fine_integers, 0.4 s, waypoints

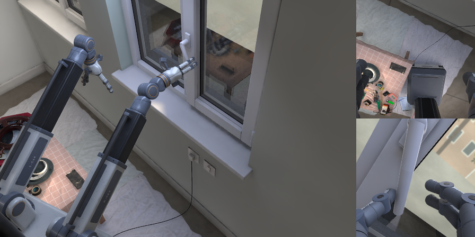R 834 -248 1251, 96 -28 -6, -17 -73 66, 38, tips 0 -34 147, 12 21 146, -12 21 146. L 684 171 1090, 0 0 -100, 0 -100 0, 126, tips 0 75 145, 12 -74 147, -12 -74 147. Camera -146 -728 2147, 57 32 -75, 45 -89 -5
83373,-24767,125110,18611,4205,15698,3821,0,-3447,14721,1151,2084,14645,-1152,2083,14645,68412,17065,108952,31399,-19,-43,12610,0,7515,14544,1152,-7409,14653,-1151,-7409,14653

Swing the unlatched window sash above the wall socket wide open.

82301,-28031,129485,15804,8229,11314,1606,0,-743,13974,1152,2156,14664,-1152,2155,14664,68358,16945,109001,31414,-9,-15,12610,0,7515,14544,1151,-7409,14652,-1152,-7409,14652
